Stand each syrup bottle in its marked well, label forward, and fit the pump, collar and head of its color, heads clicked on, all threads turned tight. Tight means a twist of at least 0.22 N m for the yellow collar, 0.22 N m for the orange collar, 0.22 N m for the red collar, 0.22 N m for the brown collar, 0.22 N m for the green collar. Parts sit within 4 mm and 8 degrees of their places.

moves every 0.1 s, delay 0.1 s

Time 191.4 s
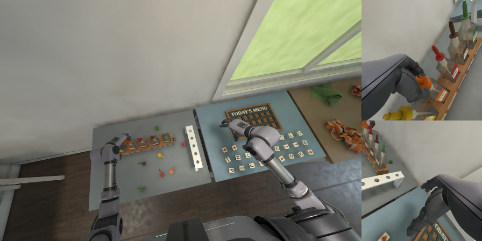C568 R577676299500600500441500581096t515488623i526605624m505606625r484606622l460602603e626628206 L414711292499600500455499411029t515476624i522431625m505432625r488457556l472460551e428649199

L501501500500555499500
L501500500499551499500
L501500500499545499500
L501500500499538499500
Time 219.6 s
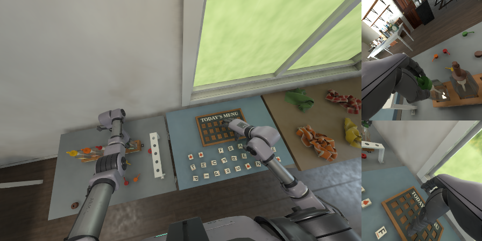C568 R574673299500600500440500580096t515488623i526605624m505606625r484606622l460602603e624626207 L409708290500600500447500585033t514479624i523430626m505432625r488457556l472460550e434628250

L500501500500453500500t501500500i500499500m500499500
L499500499500444500500t501504500i501494500m500495500
L500500499501443500500t501504500i501493499m500494500r500502504l500501504
L501500500501442500500i500496499r500501505l500501505
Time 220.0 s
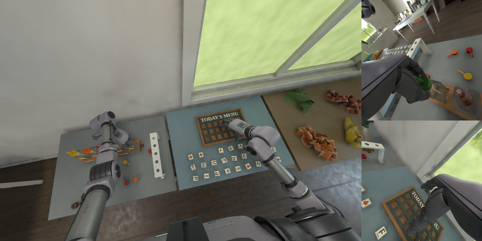C568 R574673299500600500440500580096t515488623i526605624m505606625r484606622l460602603e624626207 L409708290499600499406499535039t515481624i523426626m505429625r488457556l472460551e425636235

L500500500501441499500t499500500r500501505l500501504
L500499500501441499500t500499500i500501500r500501505l500501504
L500500499501441499500i500501500r500501504l500501504
L501500500502442499500r500501504l500501504
